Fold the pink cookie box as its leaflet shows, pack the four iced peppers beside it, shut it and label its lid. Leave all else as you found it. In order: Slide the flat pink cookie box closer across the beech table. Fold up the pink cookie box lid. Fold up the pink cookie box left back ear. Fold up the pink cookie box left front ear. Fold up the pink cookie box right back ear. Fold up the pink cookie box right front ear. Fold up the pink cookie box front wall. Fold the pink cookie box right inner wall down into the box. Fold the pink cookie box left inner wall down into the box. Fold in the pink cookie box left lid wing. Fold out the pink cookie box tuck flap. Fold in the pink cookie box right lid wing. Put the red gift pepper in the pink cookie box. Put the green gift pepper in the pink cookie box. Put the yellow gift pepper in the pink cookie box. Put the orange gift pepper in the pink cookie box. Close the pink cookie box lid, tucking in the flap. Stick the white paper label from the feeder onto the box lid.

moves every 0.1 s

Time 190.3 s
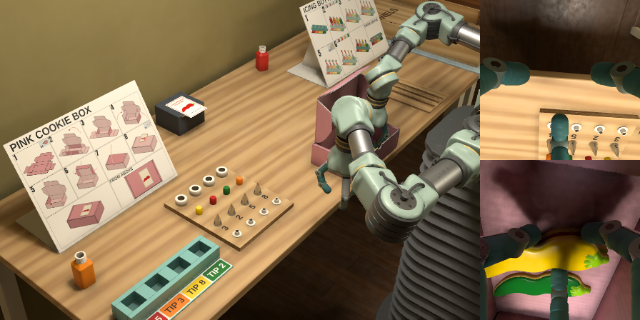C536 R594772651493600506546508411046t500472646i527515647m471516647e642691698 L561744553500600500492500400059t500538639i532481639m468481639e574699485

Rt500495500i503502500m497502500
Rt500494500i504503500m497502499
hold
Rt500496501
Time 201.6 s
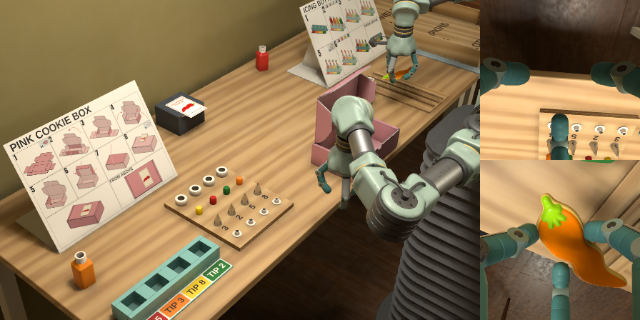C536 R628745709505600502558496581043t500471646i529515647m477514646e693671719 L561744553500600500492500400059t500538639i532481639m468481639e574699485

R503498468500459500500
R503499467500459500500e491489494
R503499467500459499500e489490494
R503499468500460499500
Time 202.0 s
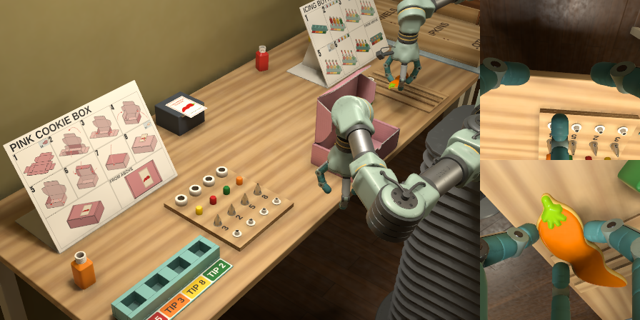C536 R628745698503600504514495599043t500471646i529515647m477514646e691668718 L561744553500600500492500400059t500538639i532481639m468481639e574699485

R503499468500460500500
R503499468500459500500
R503499468501459500500i489491496m502500500
R503499468501459500500
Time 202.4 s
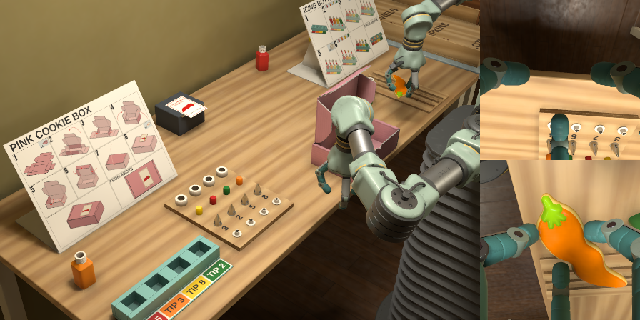C536 R629745688501600506468495594043t500471646i529516647m477515646e687666716 L561744553500600500492500400059t500538639i532481639m468481639e574699485

R503499467500459500500
R504500466500459500500
R504502463500459500500
R504504461501459500500
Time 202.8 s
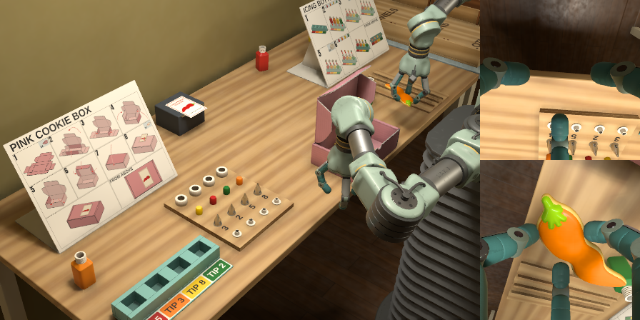C536 R629745678499600507432494573044t500471646i528516647m476515646e682664714 L561744553500600500492500400059t500538639i532481639m468481639e574699485

R504506459501459500500
R504506458500459500500
R502506457500461500500
R494506456500468500500
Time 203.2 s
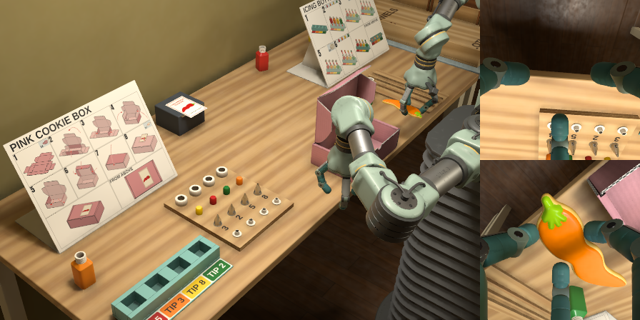C536 R630747663495600507404494529044t500471646i528516647m476515646e673663710 L561744553500600500492500400059t500538639i532481639m468481639e574699485

R482505455500476501500e453498473
R468505454500486501500
R457504452
R452504451499498500500
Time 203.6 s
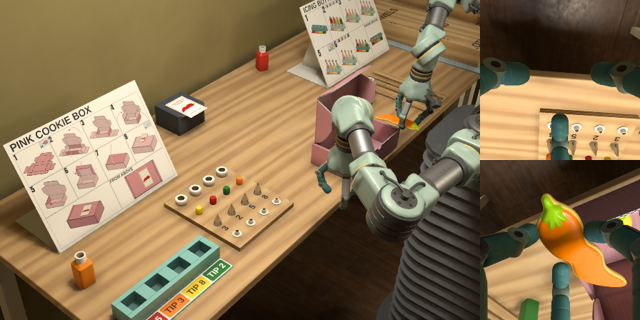C536 R621749647493600506401493507044t500471646i528516647m476515646e656662700 L561744553500600500492500400059t500538639i532481639m468481639e574698485

R450505453
R449505465
R448507480
R447507496
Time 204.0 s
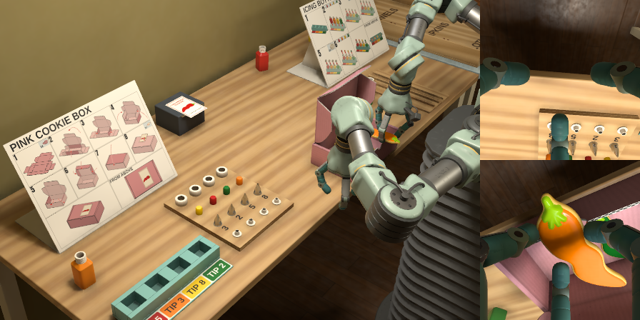C536 R605751635494600505400494507044t500471646i528516647m476515646e641666687 L560744552500600500492500400059t500538639i532481639m468481639e574698485

R449510508
R457514516
R467520519
R480530515
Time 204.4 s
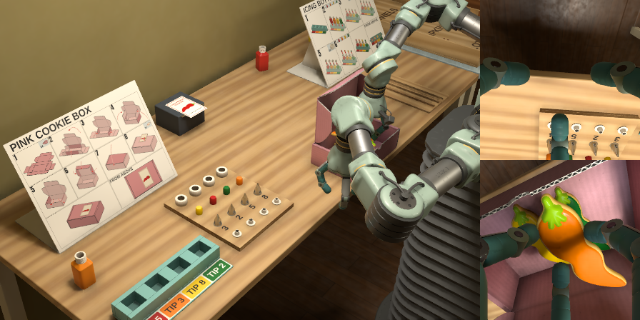C536 R588756638494600505400494507044t500471646i528516647m476515646e636671683 L561744553500600500492500400059t500538639i532481639m468481639e574698485

R491537509
R498537503
R501531501
R502521500
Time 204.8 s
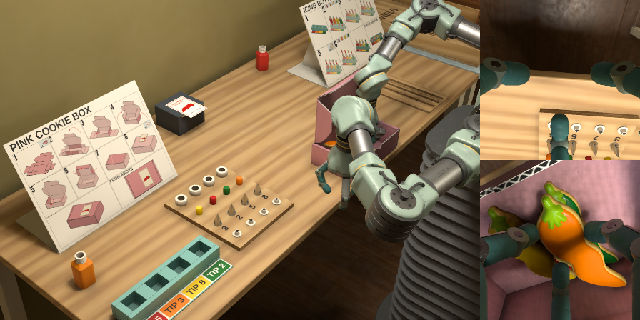C536 R585769640494600505400494507044t500471646i528516647m476515646e633680683 L561744553500600500492500400059t500538639i532481639m468481639e574698485

R502512500
hold
hold
R501499500
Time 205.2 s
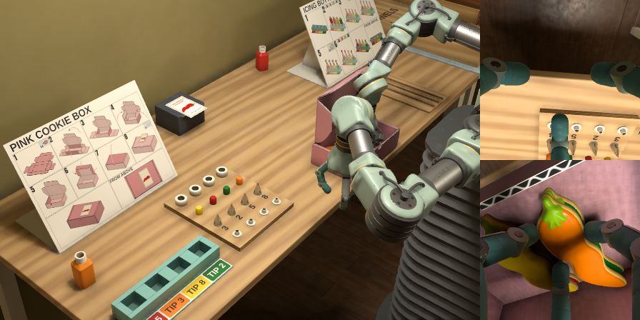C536 R585772640494600505400493507044t500471646i528516647m476515646e632682683 L561744553500600500492500400059t500538639i532481639m468481639e574698485

R501499500
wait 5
R501498501
hold
hold
hold
Rt500505499i492493497m502500499
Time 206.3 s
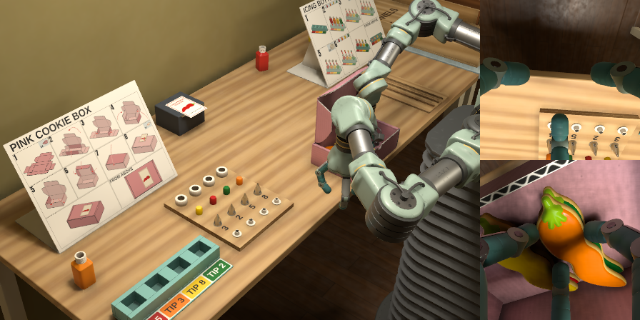C536 R585772640494600505400493507044t500471646i528516647m476515646e632682683 L561744553500600500492500400059t500538639i532481639m468481639e574698485

Rt500502500i497498499m501500500
Rt500499500i501500500m499500500
Rt500498500i502501500m498501500
Rt500497500i503501500m497502500
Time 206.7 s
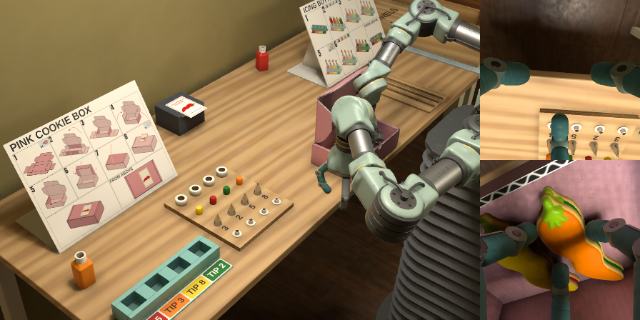C536 R585772640494600505400493507047t500469647i530517647m476515646e632682683 L561744553500600500492500400059t500538639i532481639m468481639e574698485

Rt500496500i503502500m496503500
Rt500495500i503502500m494503500
Ri501501500
Rm496502500
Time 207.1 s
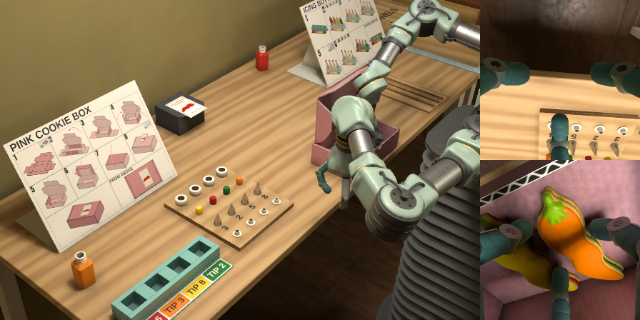C536 R585772640494600505400493507057t500464647i533519647m470518646e633682683 L561744553500600500492500400059t500538639i532481639m468481639e574698485

Ri499500500m498501500
R502498500
R502491500
R502482500
R501469500
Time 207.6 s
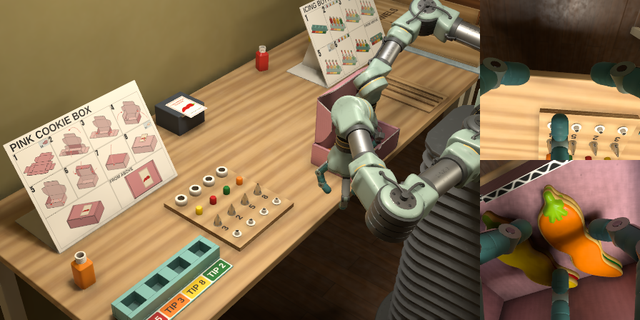C536 R585770640493600505400493507058t500463647i532519647m468519646e633681684 L561744553500600500492500400059t500538639i532481639m468481639e574698485

R503460499
R509458493
R518463487
R530472483
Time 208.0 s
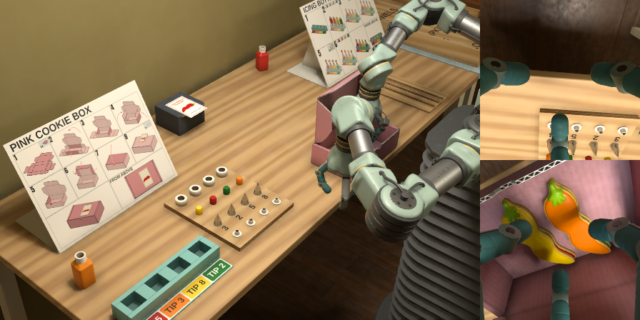C536 R586759639493600505400493507058t500463647i532519647m468519646e636672683 L561744553500600500492500400059t500538639i532481639m468481639e574698485

R539480484
R547486486
R548489489
R536492493
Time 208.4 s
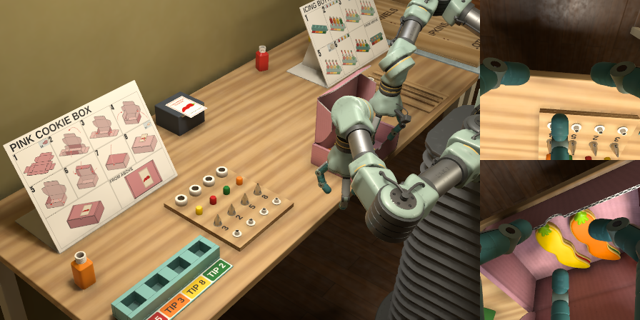C536 R601752633493600505401493507058t500463647i532519647m468519646e640666685 L561744553500600500492500400059t500538639i532481639m468481639e574698485

R520496497
hold
hold
hold
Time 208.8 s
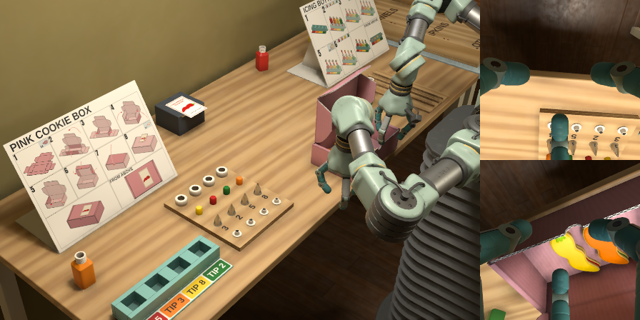C536 R605751633493600505400493507058t500463647i532519647m468519646e641665686 L561744553500600500492500400059t500538639i532481639m468481639e574698485

hold
Lt500502501i502499501m498499501
Lt500512506i511494506m489494506
Lt500528509i522487509m477487509
Lt500537506i529483507m471483507
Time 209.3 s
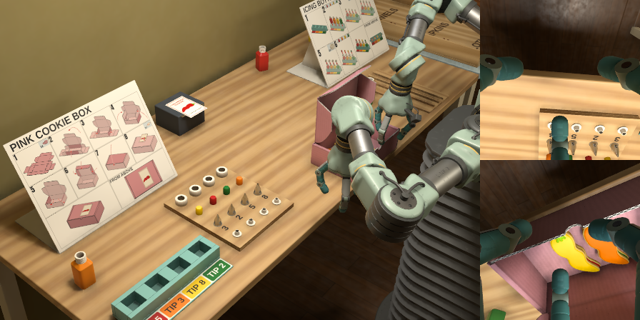C536 R605751633494600505400493507058t500463647i532519647m468519646e641665686 L561744553500600500492500400083t500551645i542475645m457475645e574698485

Lt500531501i526485502m475485502
Li519489499m482490499
Lt500508499
hold
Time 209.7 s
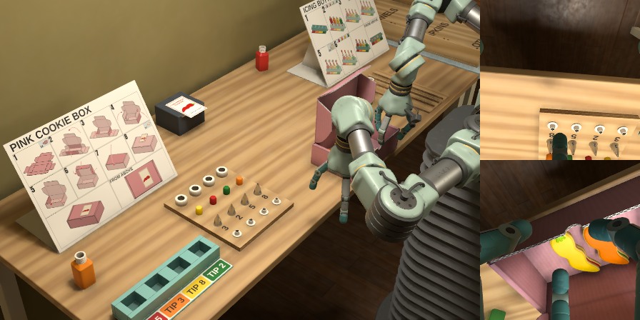C536 R605751633494600505400493507058t500463647i532519647m468519646e641665686 L561744553500600500492500400142t500582647i570459647m430460647e574698485

Lt500501500
Lt500499500
R503491503501501501500t500496500i504502500m496502500 L497498509502504500500t500490500i492505500m507504500
R505479509501504503500 L488497524505511501500t500487500i489506500m510506500
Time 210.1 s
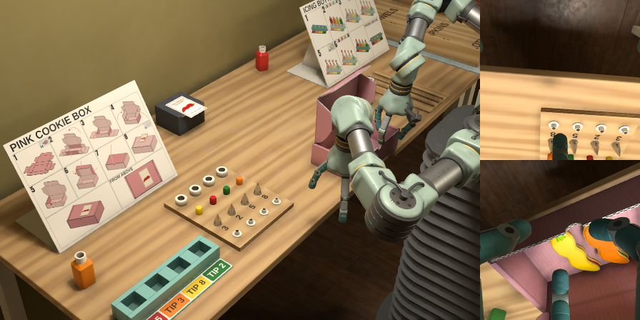C536 R605750633493600505401493507061t500461647i534519647m467519646e641664686 L560743554500600501490501400138t500577647i567461648m433462648e574698485

R507467515501506504500t500496500i503502500 L480496539507517501500m509505499
R508461519501508504500 L476496548509521501500t500492500i492505499m508504499
R509458520501508504500 L475496551510522501500t500494499i491505499m509505499
R508457520501508505500 L474496551510522502500t500495500i491506500m510506500
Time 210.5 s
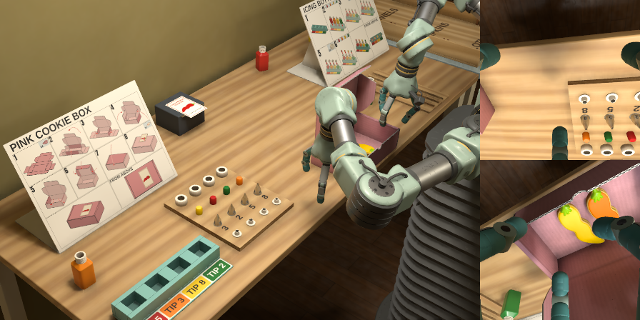C536 R607738639489599507402488516066t500459647i535521647m465521646e650656690 L552743570501599511467510406113t500566647i555468647m445468647e565698494

R508457519501508505500 L474496550510522502500t500494500i490506500m510506500
R508458519502508505500 L474496550510522502500t500493500i496503500m504503500
R509458519502508504500 L474496551510522501500t500492500i496502500m504502500
R509458519501508504500 L474496551510522501500t500492500i497502500m504502500
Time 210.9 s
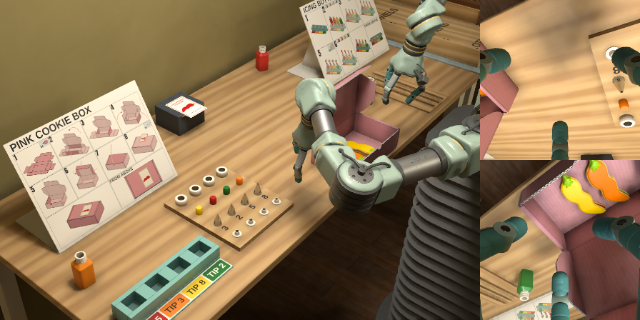C536 R609724646484598510405482525066t500459647i535521647m465521646e660648692 L542742587504598521445520419097t500557647i548472647m452472647e558699506

R507459519501508505500 L475497550510522502500t500501500i494503500m506503500
R505460518501508505500e519490503 L476497549510522502500t500488500i478513497m521512497e483501538
R497465515501509505500e518486497 L480497546510522502500t500498500i499500500m501500500
R487473510501509504500e506489492 L485498542510522502500t500497500i504498500m496498500
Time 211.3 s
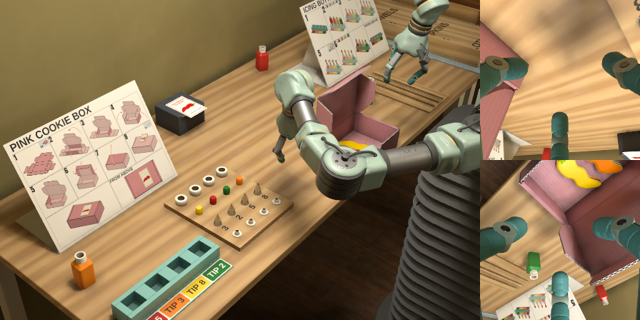C536 R609711652480597513409477534066t500459647i535521647m465521646e669643694 L534741603509595530426527439076t500551647i537478646m462478646e552700518

R477480506502508504500 L491500538510522502500
R472483503502508505500 L493500536511522501500
R470484503502508505500 L494500535511522501500
R471484504501509505500 L495500536510522501500
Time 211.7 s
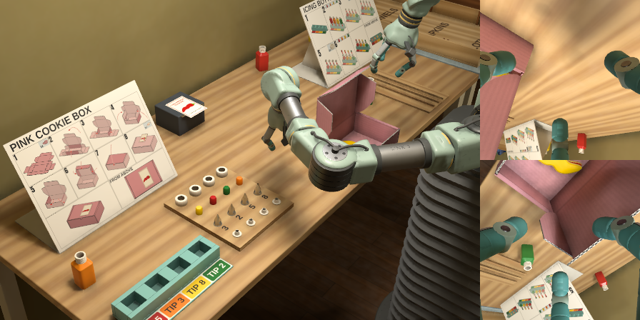C536 R600706653477596517414472541066t500459647i535521647m465521646e667640689 L531742615517591538413532463088t500552647i545474646m455474646e549702528

R471485504501508505500 L496500536510522502500
R471484504501508505500 L496500536510522502500
R471485504501508505500 L495500536510522502500
R470485503501508505500 L496501536510522501500
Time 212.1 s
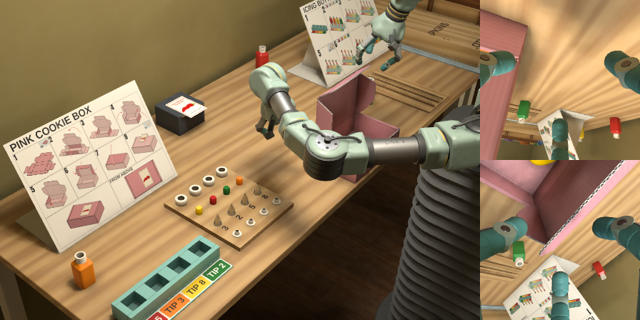C536 R589701654474594520419467549066t500459647i535521647m465521646e663639684 L530742628526587542406533490088t500552647i545474646m455474646e547703539

R471489504501508505500 L503501537510522501500
R472496505501506505500 L514502540510522502500
R474503506501505504500 L524503543510522502500
R475506507501504503500 L530503545510522502500
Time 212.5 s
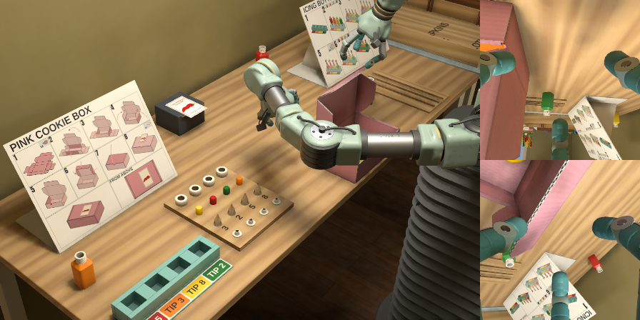C536 R581700656471593523424463554066t500459647i535521647m465521646e658639680 L533743639535583544406532515088t500552647i545474646m455474646e546705552

R475507507501504503500 L531503546510522501500
R474507507501505503500 L532503546510522501500
R478510505501504503500 L531504544509520501500
R484512502501503502500 L531506539508517501500
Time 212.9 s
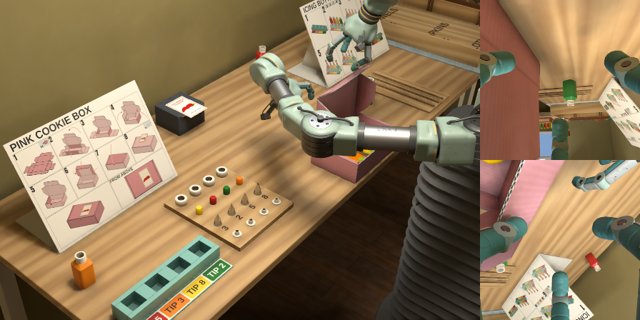C536 R572703658470592525428461558066t500459647i535521647m465521646e651643677 L543744654545578543413528541088t500552647i545474646m455474646e547707566

R494516498501502502500 L529508532506512501500
R506520491 L528510525
R516522485 L527511519
R523523481499500500500 L526511515
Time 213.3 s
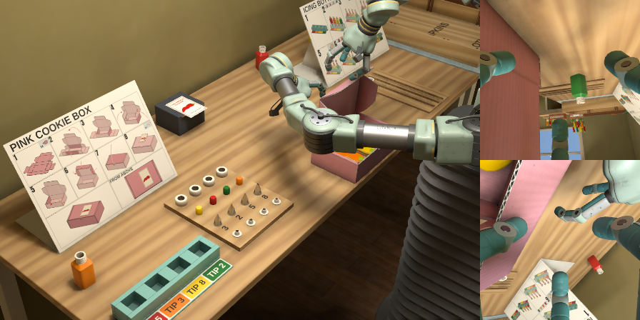C536 R572710655469591526430459559066t500459647i535521647m465521646e649645677 L553748665549577541418525552088t500552647i545474646m455474646e549710574

R525523480498500498500 L526512513500500500500
R525526481497500496500 L526513512
R523528483495500495500 L524512510
R521530484494500493500 L520509506
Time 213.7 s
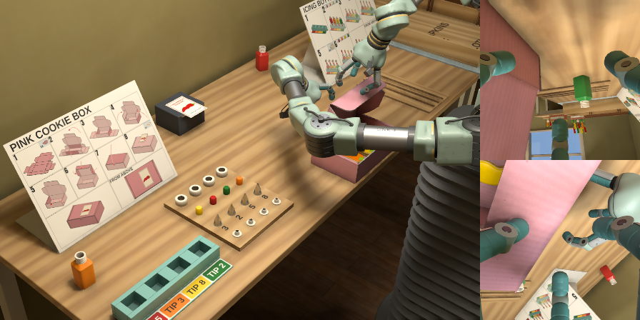C536 R580719649473593523429464560065t500460646i535521647m465521646e649647679 L561753669549577541418525552088t500552647i545474646m455474646e550714576

R520531485493500493500t500501500i497498499m502499500 L516507503
R519533486493500492500t500505499i493496498m506496499 L513504501
R517535487493500491500t500508499i489494498m510494498 L510502499
R515536489492500490500t500507499i490494498m510494498 L507501498
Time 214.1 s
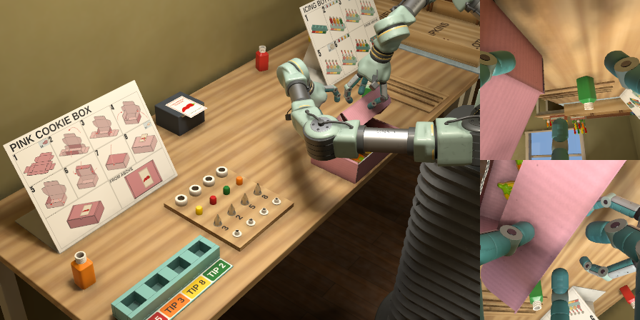C536 R586730644482597515426476563049t500467645i528516645m471517645e646653682 L564755669549577541418525552088t500552647i545474646m455474646e551716576

R514534490496500495500t500505500
R514529491503500503500t500496502i504500502m497500502 L503500499
R513525490509500511500t500499501i503498501m497499501
R512519491513500516500t500505499i499497500m501497500
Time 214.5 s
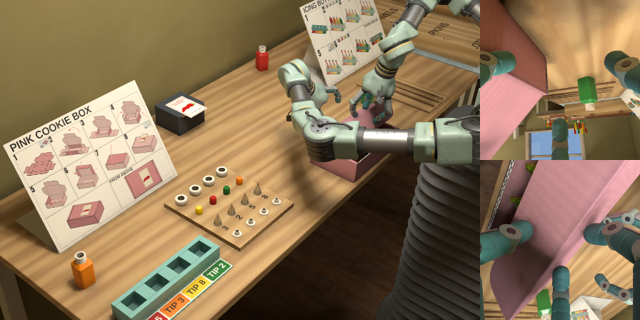C536 R590739641479596518427472562051t500464647i527517646m472517646e643657682 L565755669549577541418525552088t500552647i545475647m455474646e551717575

R512518491515500518500i495496499m504496499
R511520492516500519500t500507499
R511522492514500517500i496496499 Li501499500
R510523492511500513500
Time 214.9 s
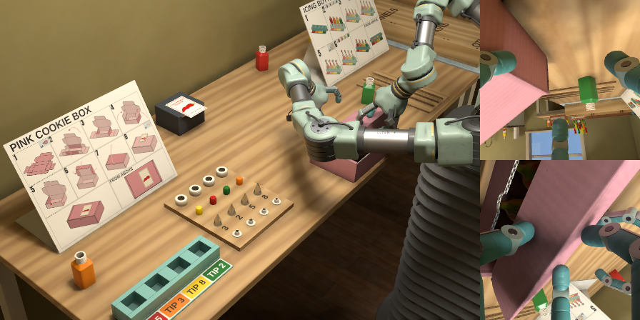C536 R593745638461586534435448555047t500466647i524516646m474516646e639654673 L565755668549577541418525552087t500552647i545475647m455474646e551717575

R509521493504499506500 Li501498500
R508518495498500498500
R506514496493500492500t500506498i499497499m502497499
R505511497491500489500t500503499i502498500m499498500 Li502498500
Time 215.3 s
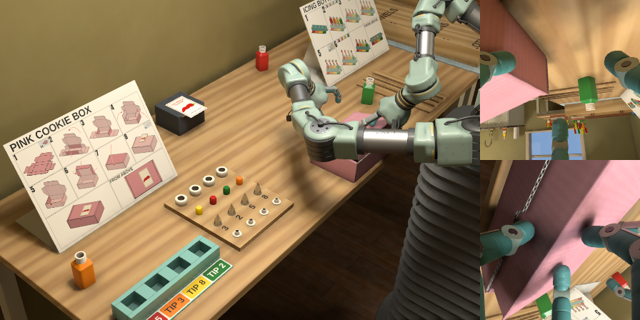C536 R595751636462587532434450556046t500466646i524517645m474517646e635658670 L565755669549577541418525552088t500552647i545474646m455474646e551717576

R505510497491500490500t500497500i508501501m494501501
R505511497493500492500t500495500i509502501m492502501
R505514497495500494500t500494500i510503501m491503501
R505517497i508503501m492502501
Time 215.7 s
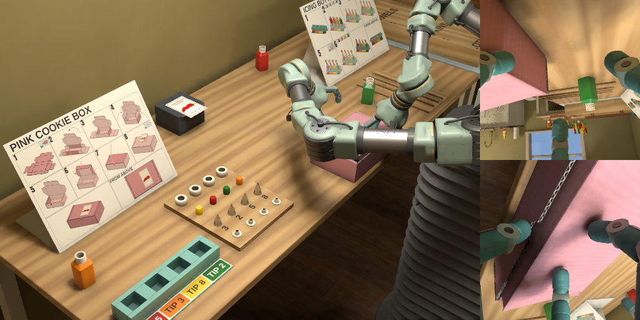C536 R596755635470592526430460559058t500462646i531519646m469519646e635662675 L565755669549577541418525552088t500552647i545474647m455474646e551717575

R504517497i507502501
R503512498m495501500
R502507499i503500500m497500500
Ri502499500
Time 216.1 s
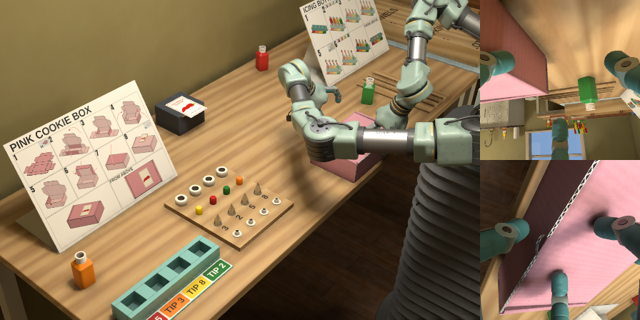C536 R597760634471593525429462560066t500461646i536521647m463521647e633666674 L565755669549577541418525552088t500552647i545474647m455474646e551717575

Rm500499500
Ri501498500m501499500
Ri500497500m502498500
hold
R501498500t500503500i498497500m504498500 L501498501t500496499i497501500m504502500
R502488500499500500500t500511500i490493500m510494500 L495494506t500488500i490506500m511506500
R504476501498501500500i490494500m511494500 L490488510t500488500
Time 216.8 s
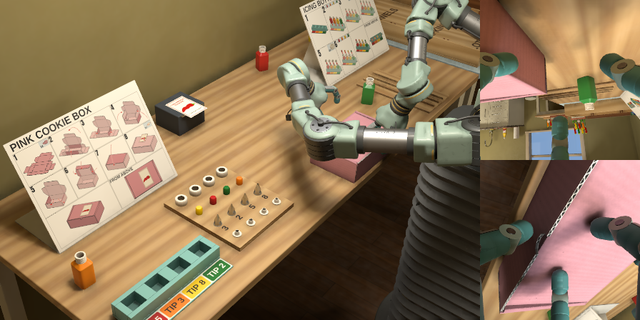C536 R597758634471593524429462560054t500467646i532518647m469518647e633665674 L564754669549576541418525552075t500545647i540477647m461477646e551716576

R509470506494506501500t500511500i489494500m511494500 L487482507t500488500i490506500m510506500
R513471512489510502500t500504500i490495500m509495500 L489478500t500488500i490506500m510506500
R516474516486514502500t500504501i495498500m505497500 L490477494t500488500i490506500m510506500
R517475517484515503500t500504501i495497500m504498500 L490477490t500488500i490506500m510506500
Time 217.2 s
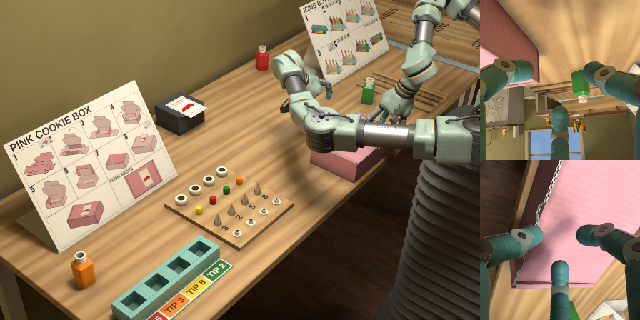C536 R601749638472595516437469572035t500474647i522513647m478513647e641661683 L560748670549577541418525552048t500530647i529483647m472484647e551712578

R517476517484516503500t500503499i496498498m504498498 L490476490t500488500i489506500m510506500
R517476517484516503500t500502500i498499500m502499500 L490476489t500494500i490506500m509505500
R517476517484516502500 L491476489t500495500i495503500m504502500
R516478516484515502500 L492478490t500499500
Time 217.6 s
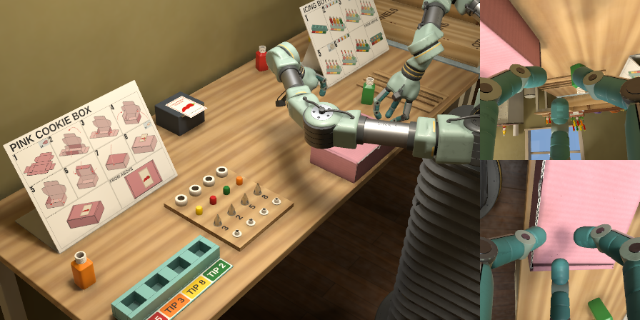C536 R606741643471596504453482586030t500477647i520512647m480511647e654662697 L556740666549577541418525552028t500521647i519489647m481489647e549707576

R512484512489511502500 L495483493t500493498i493504497m507504497
R507491506494506501500 Lt500499500i498501500m502501500
Lt500494498i493504497m507504497
Lt500502501i501499501m499499501
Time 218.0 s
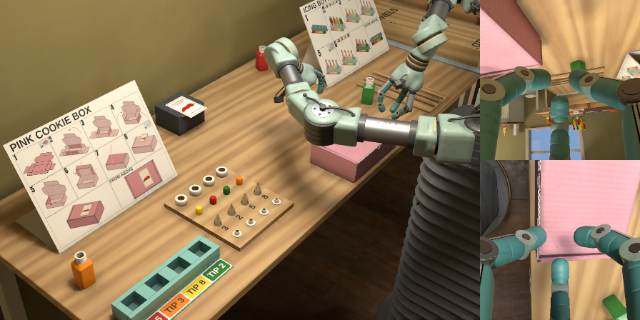C536 R608738645470595499460488591030t500477647i520512647m480511647e661664703 L555737665549577541418525552018t500517646i515492645m485492645e549704575

hold
hold
Lm498499501
hold
B504507500
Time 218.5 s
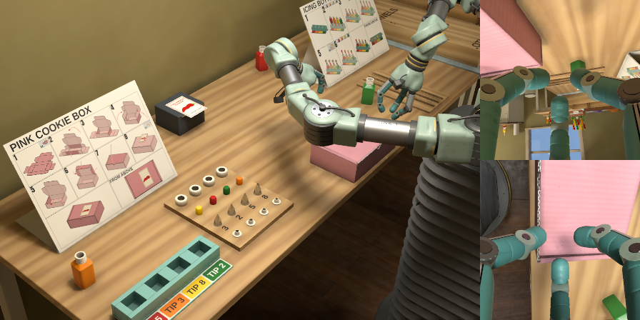C536 R608738645470595499460488591030t500477647i520512647m480511647e661663703 L555737665549577541418525552023t500519647i517490646m483490646e549704575

B512518500
L498500498 B520531500
B526541500
B531548500
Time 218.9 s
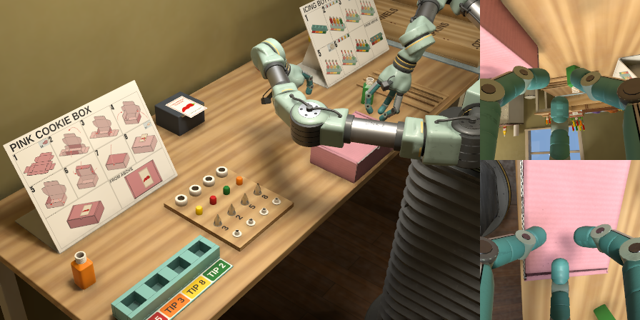C536 R599738643469595498460488591030t500477647i520512647m480511647e647664699 L546737662549577541418524552023t500519647i517490646m483490646e536704571

B533550500
B531549501
R505498501 L505496501500501501500 B527543501
B522534500
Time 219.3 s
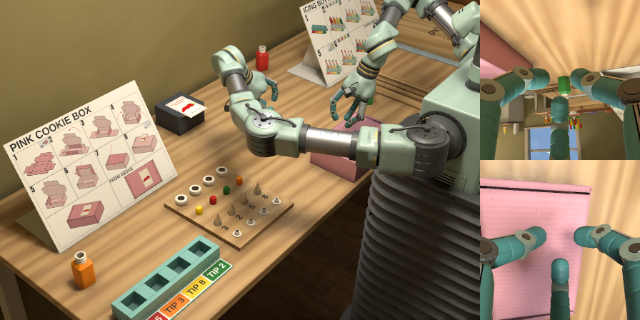C536 R570739633470595499459489591030t500477647i520512647m481511647e624663692 L517738653550576541418525552023t500519647i517490646m483490646e513704563

B515523500
hold
L505498501
hold
